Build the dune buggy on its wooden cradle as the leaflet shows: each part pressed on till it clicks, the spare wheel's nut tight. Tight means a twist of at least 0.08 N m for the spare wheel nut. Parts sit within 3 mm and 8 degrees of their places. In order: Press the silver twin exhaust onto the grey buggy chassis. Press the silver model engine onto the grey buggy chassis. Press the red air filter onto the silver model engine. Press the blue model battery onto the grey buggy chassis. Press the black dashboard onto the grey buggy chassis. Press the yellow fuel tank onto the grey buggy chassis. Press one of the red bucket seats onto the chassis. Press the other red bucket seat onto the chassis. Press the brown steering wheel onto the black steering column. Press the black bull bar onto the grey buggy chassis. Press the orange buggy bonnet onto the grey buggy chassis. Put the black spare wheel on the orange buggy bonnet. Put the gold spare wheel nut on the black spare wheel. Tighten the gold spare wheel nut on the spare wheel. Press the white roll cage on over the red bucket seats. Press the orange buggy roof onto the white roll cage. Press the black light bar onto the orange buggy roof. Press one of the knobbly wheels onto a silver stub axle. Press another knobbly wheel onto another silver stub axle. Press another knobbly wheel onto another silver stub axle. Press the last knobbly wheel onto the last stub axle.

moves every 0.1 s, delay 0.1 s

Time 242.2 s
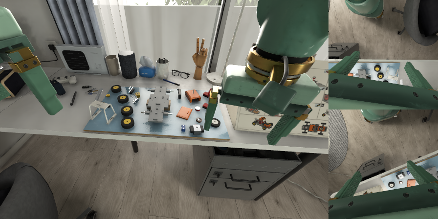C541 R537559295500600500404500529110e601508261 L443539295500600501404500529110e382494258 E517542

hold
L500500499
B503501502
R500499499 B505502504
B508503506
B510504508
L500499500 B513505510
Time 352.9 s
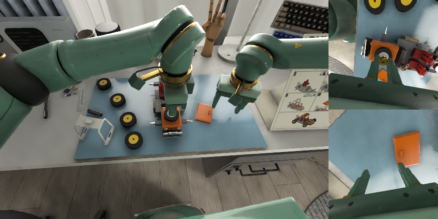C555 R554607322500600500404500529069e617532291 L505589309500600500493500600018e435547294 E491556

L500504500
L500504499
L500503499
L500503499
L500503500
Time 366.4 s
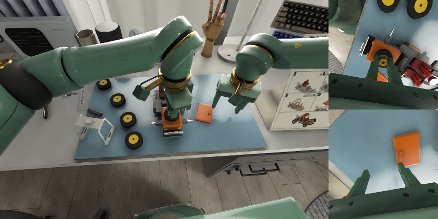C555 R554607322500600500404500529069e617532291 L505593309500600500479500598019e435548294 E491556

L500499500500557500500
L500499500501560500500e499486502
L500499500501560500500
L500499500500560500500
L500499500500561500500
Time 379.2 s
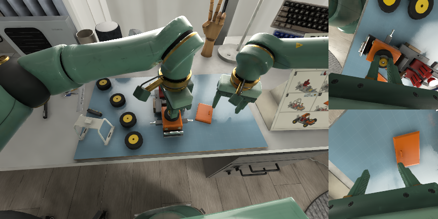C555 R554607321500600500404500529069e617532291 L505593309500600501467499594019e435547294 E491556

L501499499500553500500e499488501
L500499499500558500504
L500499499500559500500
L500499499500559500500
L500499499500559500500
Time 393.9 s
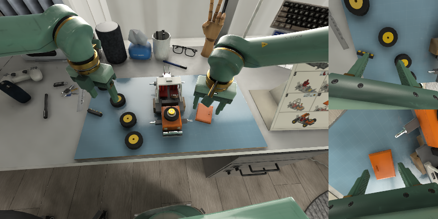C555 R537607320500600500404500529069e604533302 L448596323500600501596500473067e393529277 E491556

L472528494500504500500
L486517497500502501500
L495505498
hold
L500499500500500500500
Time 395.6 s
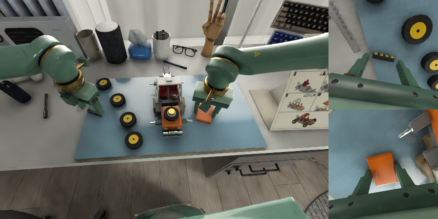C555 R537613320500600499404500529055e603536302 L435607320500600500594501466067e385534271 E491556

R500479500
R500459500
R499443500
R496437501500503500500
R485439506500515500500
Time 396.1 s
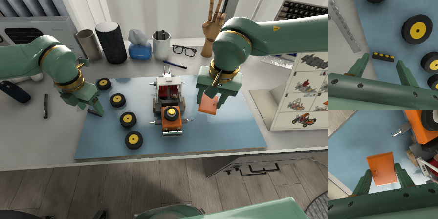C555 R536592321499600500405500530055e605525300 L435607320500600500594500466067e385534271 E491556

R472447511500528500500
R458464517500542499500
R450482521500552500500
R446496524500556500500
R448505522501553501500
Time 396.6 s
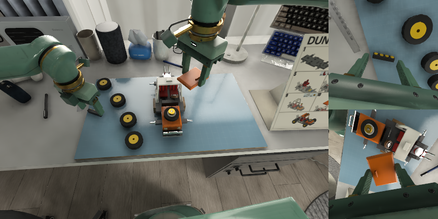C555 R515576330501600499453501588055e584519309 L435607320500600500594501466067e385534271 E491556

R460513516501540501500
R476518510501525501500
R489514505501512500500 L501499499
R496506501501504500500
hold
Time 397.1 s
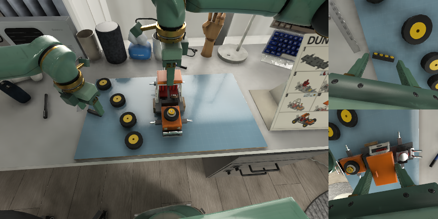C556 R503582334500600499493501600055e572524313 L435607320500600500594501466067e385534271 E491556

hold
hold
R501502499
R501504499500500499500
R501504499
R500504500
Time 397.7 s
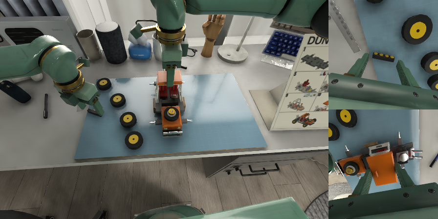C555 R503583334500600499493501600055e572525313 L435607320500600500594500466067e385534271 E491556

R500504500
R500504499
R500503499
R500503499
hold
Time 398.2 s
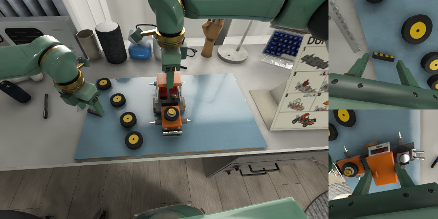C555 R503585334500600500493501600055e572526313 L435607320500600501594501466067e385534271 E491556

R500503500
hold
hold
R500500500500500500500
hold
hold
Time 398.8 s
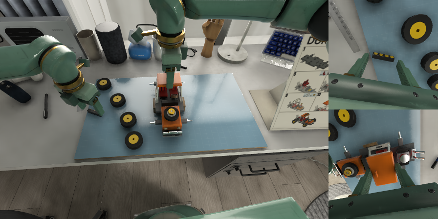C555 R503585334500600499493501600055e573526313 L435607320500600500594501466067e385534271 E491556

hold
R500499500
hold
hold
hold
R500499499500500500519
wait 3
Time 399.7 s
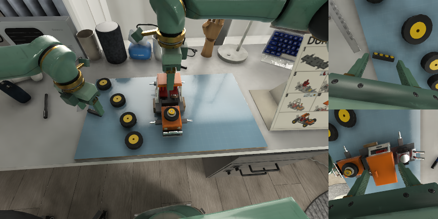C555 R503585334499600499493501600074e573526313 L435607320500600500594500466067e385534271 E491556

R501497500 L500502499
R501486501500500499500 L500510499
R504477508500500499491 L500517500
R512479526 L500512500
R521489545 L501504499500500500480
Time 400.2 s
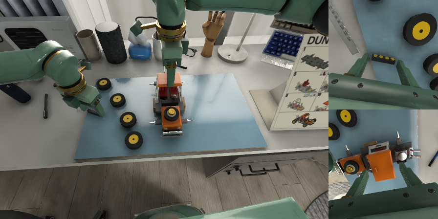C555 R504578337500600500493501600065e572521313 L435612320500600500594500466067e386537272 E491556

R526505555
R526518557
R524523551501500501500
R519519540
R512511522 L500499500500500500490
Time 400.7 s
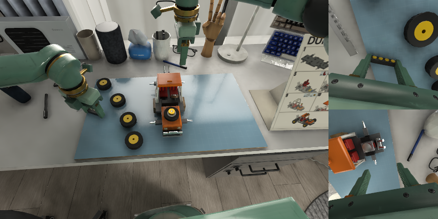C556 R516584364499600499493501600065e567527314 L435612320500600500594501466055e386537271 E491556

L500495500
L503476500500503500500
R500500500 L509457501501510500500
L523448502500525500500
L536451505499541500500
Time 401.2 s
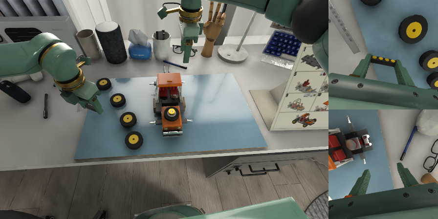C555 R518586368499600500493500600065e567528314 L438600321500600501590501456055e388529272 E491556

L546462507499552500500
L551473508500557500500
R500499499 L552480508500559500500
L552483508500559499500
L552484507500559499500
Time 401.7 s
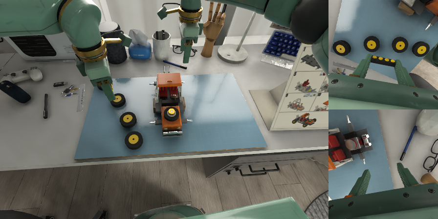C555 R518586368499600500493500600065e567527314 L463584325499600500513500401055e408518284 E491556

L552485507500559499500
L551485508500559499500
L551486508501560499500
L551488508501559499500
L549492507500555500500
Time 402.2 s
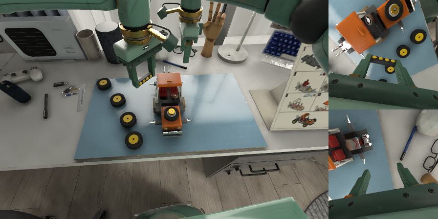C555 R518586368499600500493500600065e567527314 L490576329500600500419500442055e433513290 E491556

L537503505500543500500
L523511503501528499500
L510509502501513499500
hold
hold
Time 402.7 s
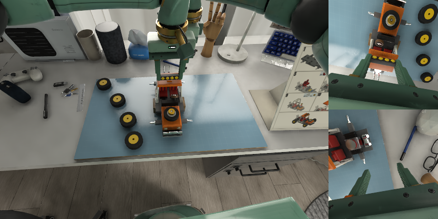C556 R518586368499600500493500600065e567527314 L504578331500600500400500493055e444515291 E491556

L499500499500500500500
hold
L499502499
L500504499
L500505500
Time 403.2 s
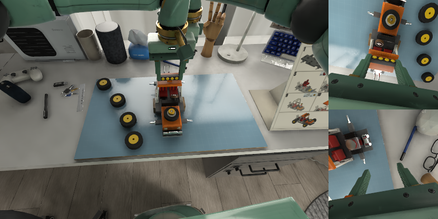C555 R518586368499600500493500600065e567527314 L504579331500600500400500493055e444516292 E491556

L500504500
L500503499
L500503499
L500503499
L500503499
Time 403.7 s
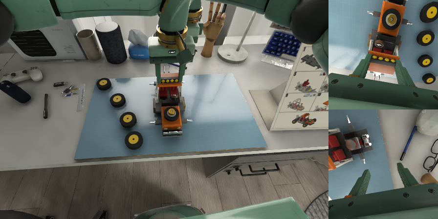C555 R518586368499600500493500600065e567528314 L504581331500600500400500493055e444517292 E491556

hold
hold
L500500500500500500500
hold
hold
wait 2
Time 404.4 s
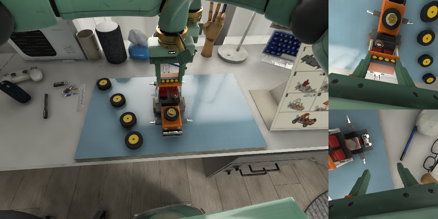C555 R518586368499600500493500600065e567528314 L504581332500600501400500493055e444517292 E491556

hold
hold
hold
L500499500500500500519
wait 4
L500491498499500500500
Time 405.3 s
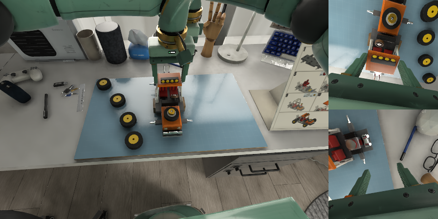C555 R518586368499600500493500600065e567527314 L504581332500600501400500493074e444517292 E491556

L499480498499499500494
L489478498496485499500
L476485498490467497500
L467498498486455494500
L465511498486450492500
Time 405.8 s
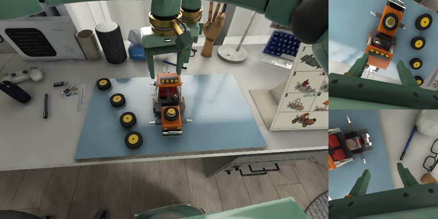C555 R518586368499600500493500600065e567528314 L497574331504600492407501463068e436515291 E491556

L465518499487449490500
L467519500489449488500
L467519501492449486500
L466519503495449485500
L466519505498449485500
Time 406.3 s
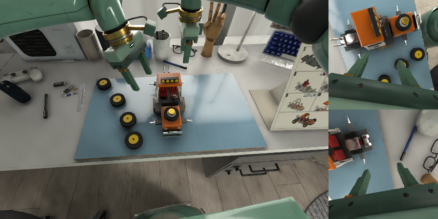C556 R518586368499600500493500600065e567527314 L481582331533594489466501406068e410527287 E491556

L465519507500449484500
L464520508504450484500
L462522508506450486500
L469527506506459488500
L479533504505472492500
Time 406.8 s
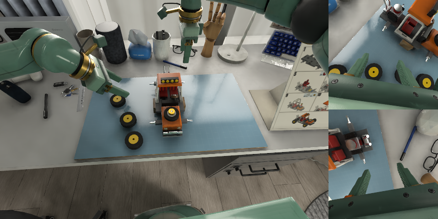C555 R518586368499600500493500600065e567527314 L460595336548579539561502421068e380545264 E491556

L488529502504484496500
L496514500
hold
hold
L500502500
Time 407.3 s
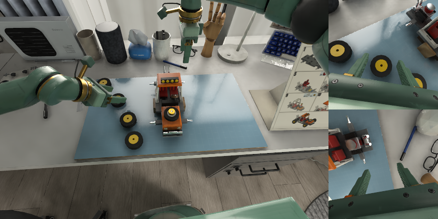C555 R518586368499600500493500600065e567527314 L456604337544574552576501434068e378551261 E491556

L499513500
L500524500
L500519500
L500507500500499500479
hold
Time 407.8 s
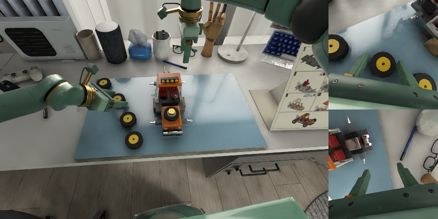C556 R518586368499600500493500600065e567527314 L455611337543574551576501435063e379555261 E491556

hold
hold
L501500499500501500495
hold
L501497500499499500500
L501487501495493502500
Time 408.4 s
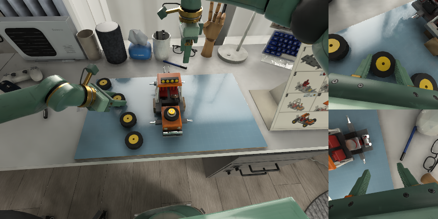C555 R518586368499600500493500600065e567528314 L455611337543574552576501435051e380555261 E491556

L501477503490487505500
L502480504482479507500e519475529
L503489505477472507500e529475536
L504496505474468504500
L505498504473467501500
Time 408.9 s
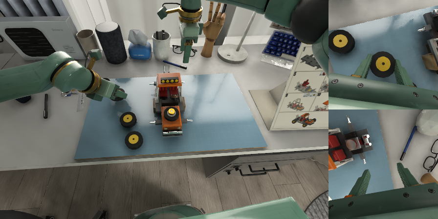C555 R518586368499600500493500600065e567528314 L456604339524588542591495460051e387547271 E491556

L507499504473467497500
L509499504474467494500
L510499504476467491500
L511499504478467488500
L512499505480466484500
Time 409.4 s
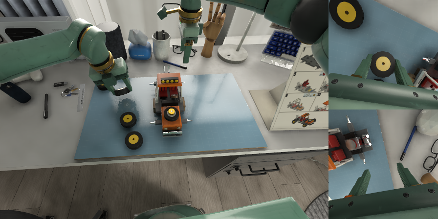C556 R518586368499600500493500600065e567528314 L460604341517598507595482525051e402545284 E491556

L513498507481465482500
L514497508484464480500
L514497509486463478500
L513497511490463476500
L513499513492463475500
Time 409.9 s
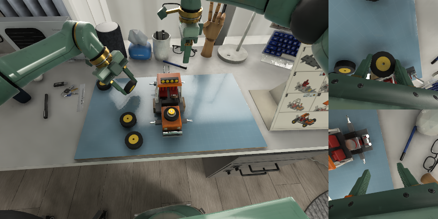C555 R518586368499600500493500600065e567528314 L468603345554584498544473586051e403559281 E491556

L516505512495467477500
L519510511498473482500
L524508507500484490500
L526503503
L518501500
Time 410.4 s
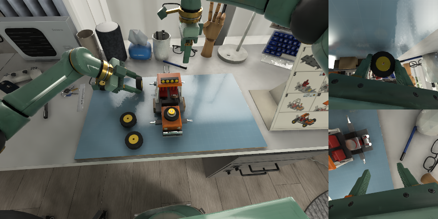C555 R518586368499600500493500600065e567528314 L478606351573565522494474596051e404573275 E491556

hold
hold
hold
L501499500
L503498500500500499500
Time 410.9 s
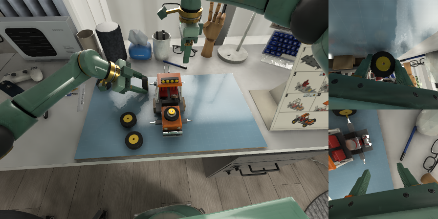C555 R518586368499600500493500600065e567528314 L481607351572565523494474596051e405573276 E491556

L504498499
L504499499
L504499499
L505499500
L505499500
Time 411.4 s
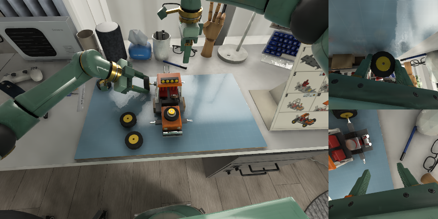C555 R518586368499600500493500600065e567528314 L483606351573564523493474596051e406573276 E491556

L505499500
L505499500
L505499499
L505500499
L504499500
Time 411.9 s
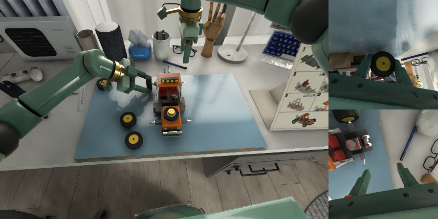C555 R518586368499600500493500600065e567528314 L485606351573564523493474596051e407573277 E491556

L503499500
L503499499
L503500499
L504499500
L504499500
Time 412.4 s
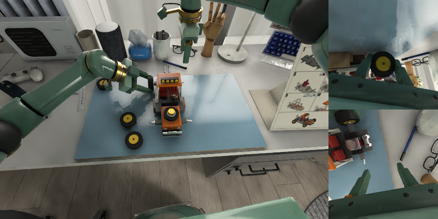C555 R518586368499600500493500600065e567528314 L486606351573565523493474596051e408573277 E491556

hold
L503500499
hold
hold
L500499499500500500500
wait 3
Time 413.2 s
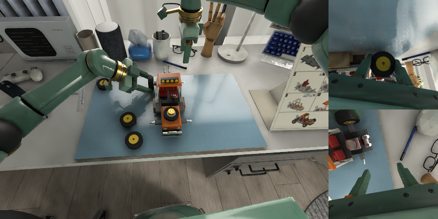C555 R518586368499600500493500600065e567528314 L487606351573565522494474596051e408573278 E491556

L501499500500500500523
hold
hold
L500500499
L500497498
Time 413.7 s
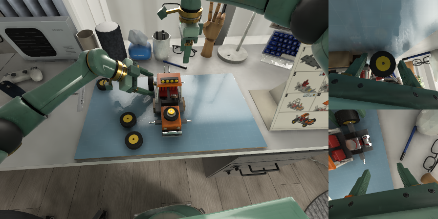C555 R518586368499600500493500600065e567528314 L487606352573565522494474596074e408573278 E491556

L501490497500499500500
L497483496
L483480496
L469483497
L466492499
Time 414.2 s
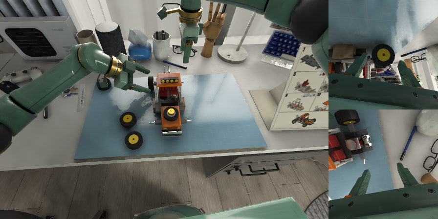C555 R518586368499600500493500600065e567528314 L480599350572565523493474596074e402570276 E491556

L472499501
L485501501
L495500500
hold
hold
B500500502
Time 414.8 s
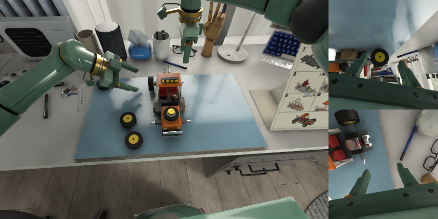C555 R518586368499600500493500600065e567528314 L473599350573565523493474596074e399569274 E491556

B500500511
B500500526
B500500542
B500500555
B500500565
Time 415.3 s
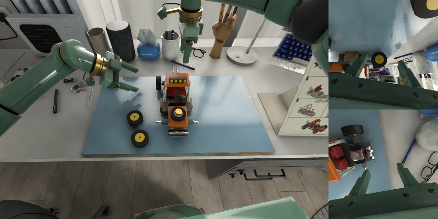C556 R518586368499600500493500600065e566528314 L473599350573565523493474596074e399569274 E491556

B500500570
B500500571
B500500567
B500500558
B500500545
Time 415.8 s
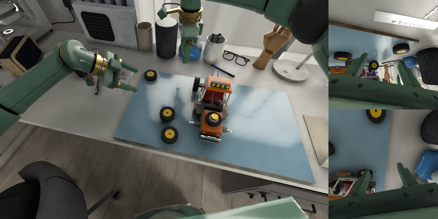C555 R518586368499600500493500600065e564528315 L473599350573565523493474596074e397569272 E491556

B500500529
B500500514
hold
hold
hold
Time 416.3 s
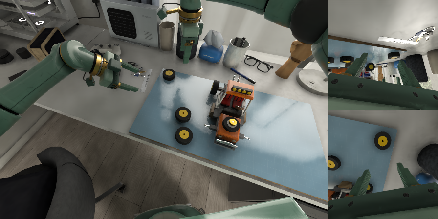C555 R518586368499600500493500600065e566528314 L473599350573565523493474596074e399569274 E491556

hold
R501505481500507494503
R501510461500515487500
R501514446499520482500
R501515440497522480500
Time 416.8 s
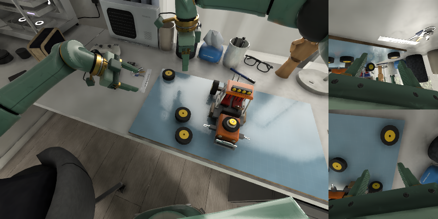C555 R518590355514599498511500599068e569526314 L473599350573565523493474596074e399569274 E491556

R501516437495523479500
R500516434493524479500
R500515433491524480500
R499515433490523481500
R498515433488523481500
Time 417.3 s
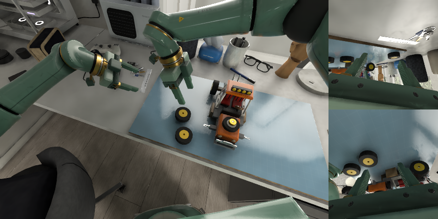C555 R519599321543586474551500586068e561529315 L473599350573565523493474596074e399569274 E491556

R497514434487523482500
R497512440487521485500e497534501
R497509451488517489500
R499505471493510494500
R499501489497504498500
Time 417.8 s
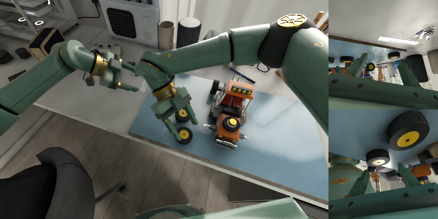C556 R518604296549568445575500567068e558541315 L473599350573565523493474596074e399569274 E491556

hold
hold
R500509499
R500517499
R500518500
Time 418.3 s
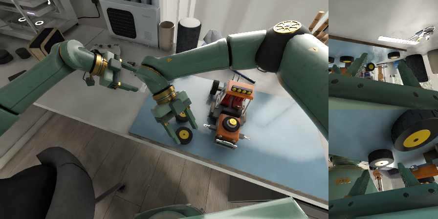C555 R517608294548567444576501565068e558545315 L473599350573565523493474596074e399569274 E491556

R500514499 L500499500500502501494
R500507499 L500500504501511509500
R501502499500500500480 L499501508503521517500
R501500500 L498500513505529523500
L496499516507533527500
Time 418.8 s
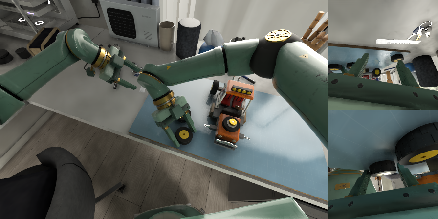C555 R518611294548567443576500565053e557548314 L472599353565575510518472594068e403563280 E491556

L495497518511534528500
L494497520514533527500
R500500500501500500493 L494497521516532525500
R500496500501500500504 L495497523519532524500
R500479500 L496497525522531521500
